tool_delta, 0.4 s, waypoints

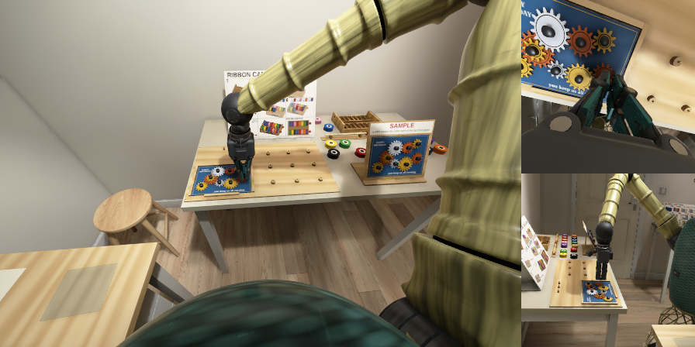R -58 446 460, 1 100 -1, 100 -1 8, 8. Camera 1300, 0 70 71, 100 0 0

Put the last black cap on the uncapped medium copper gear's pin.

R508489506501501500492
